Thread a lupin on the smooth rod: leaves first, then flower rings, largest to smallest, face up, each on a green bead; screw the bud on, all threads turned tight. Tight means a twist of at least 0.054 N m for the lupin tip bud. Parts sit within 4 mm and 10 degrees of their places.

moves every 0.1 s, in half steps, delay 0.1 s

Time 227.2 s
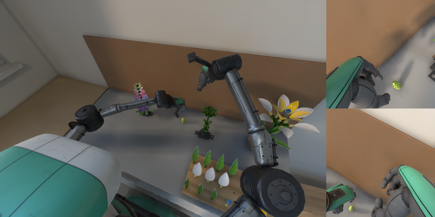C550 R528613373470595508527500596012t517528606i517566608m506543574r490540566l479539559e550601268 L507667378505600497441500419019t515477625i515429625m506457575r490460566l479461560e405624346

L522534482504512505500
L517526486503510503500
L514520489503508503500
L511518491
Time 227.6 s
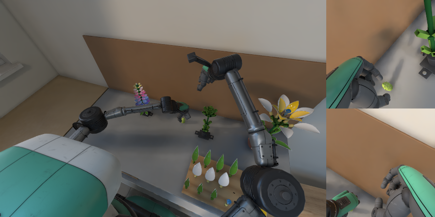C550 R528613373470595508527500596012t517528606i517566608m506543574r490540566l479539559e550601268 L511673375501600499435500424019t515477624i515429625m506457575r490460566l479461560e410626345

L506510495501504502500
hold
L500498500
hold
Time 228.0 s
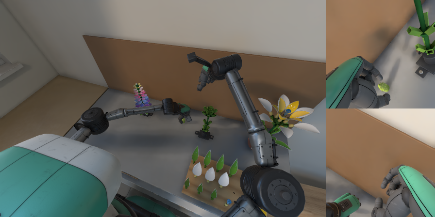C550 R528613373470595508527500596012t517528606i517566608m506543574r490540566l479539559e550601268 L512675374500600500433500426019t515477624i515429625m506457575r490460566l479461560e411627344

hold
L498508517
L498516533
L498526533
L499530521
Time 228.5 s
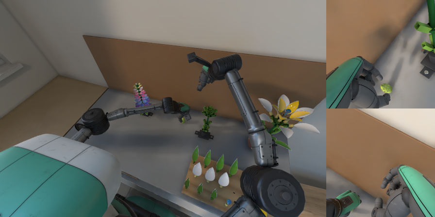C550 R528613373470595508527500596012t517528606i517566608m506543574r490540566l479539559e550601268 L512678378500600500433499426019t515477624i515429625m506457575r490460566l479461560e412628344

L499530508502498499500
L500526503
hold
L499506498
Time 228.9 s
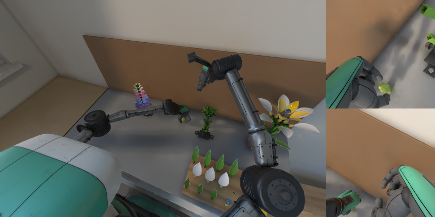C550 R528613373470595508527500596012t517528606i517566608m506543574r490540566l479539559e550601268 L512683380500600500433500425019t515477624i515429625m506457575r490460566l479461560e413630343

hold
Lt500495500i500505500
hold
Lt500495500i500505500
Lt500496500i500505500
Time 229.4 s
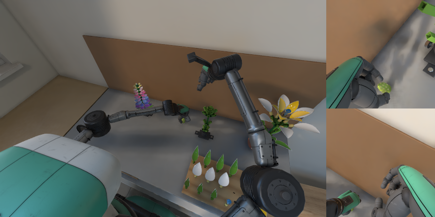C550 R528613373470595508527500596012t517528606i517566608m506543574r490540566l479539559e550601268 L512684380500600500434500425013t515473624i515433625m506457575r490460566l479461560e412631343

Lt500496500i500505500
Lt500496500i500505500
Lt500499499i500503499
Lt500493498i501507498m500500498r500500498l500500499
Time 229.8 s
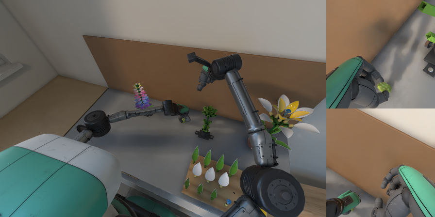C550 R528613373470595508527500596012t517528606i517566608m506543574r490540566l479539559e550601268 L512684380500600500434500425008t515470625i515437626m506457575r490460566l479461560e412631343

L500500500t501488496i502512496m500500497r500500497l500500497
Lt501485496i502513496m500500497r500500497
Li502513496m500500497r500500497l501500497
Lm500500497r500500497
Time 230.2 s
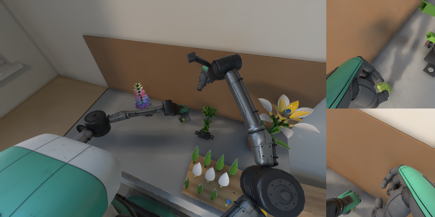C550 R528613373470595508527500596012t517528606i517566608m506543574r490540566l479539559e550601268 L512684380500600500434500425007t515469624i515438625m507457572r490460563l479461557e413631343

Lm500500497r500500497l501499498
Lm500500497r500500497l500500498
hold
L498496501m500500497r500499497l500500498
L494478502
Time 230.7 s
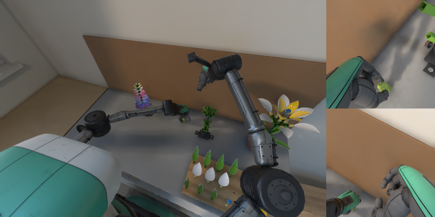C550 R528613373470595508527500596012t517528606i517566608m506543574r490540566l479539559e550601268 L512684380500600500434500425007t515469624i515438625m507456568r490460559l479461554e413631343

L488456505500496500500m500500497l500499498e488476510
L472432510500490500500e476464515
L454420517500484500500m500499498r499499499l500499499e463462518
L439414524500480500500e453462518
